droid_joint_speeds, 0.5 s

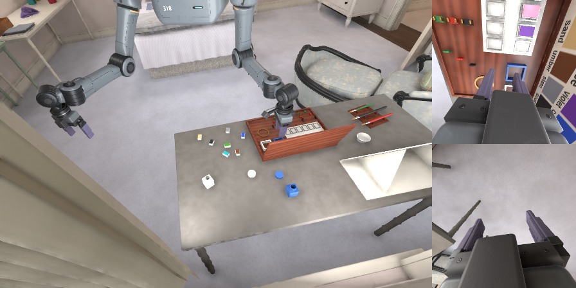R joints 22 13 7 77 41 -105 -51, 519 -439 167, 0 0 -100, 0 -100 0, 94. L joints -13 -5 34 108 16 -94 60, 274 456 74, -1 2 -100, 94 34 0, 42. Torso joints 547. Base. Camera 992 375 789, -62 -22 -75, -23 97 -9

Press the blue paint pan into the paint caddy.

[0.00, 0.00, 0.00, 0.00, 0.00, 0.00, 0.00, 0.00, -0.40, 0.10, -0.80, 0.24, 0.08, 0.12, 0.39, 0.56, 0.001, 0.000, 0.000, 0.000]
